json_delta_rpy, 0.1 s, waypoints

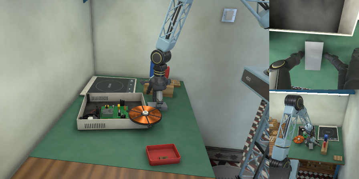R 561 -192 29, 0 0 -100, 12 -99 0, 66, tips 0 -46 176, 30 124 158, 0 43 178, -30 124 158. Base. Camera 685 741 557, 0 -90 -43, -100 -2 4

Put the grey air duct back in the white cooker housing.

{"arm": {"position": {"x": 0.2, "y": 0.3, "z": 1.1}, "rotation": {"roll": 0.3, "pitch": 0.8, "yaw": 0.2}, "grip": 0.34, "thumb": {"thumb_x": 0.0, "thumb_y": 7.1, "thumb_z": 0.0}, "index": {"index_x": 0.0, "index_y": 0.7, "index_z": -0.2}, "middle": {"middle_x": 0.0, "middle_y": -6.8, "middle_z": 0.0}, "ring": {"ring_x": 0.0, "ring_y": 0.9, "ring_z": -0.4}}}
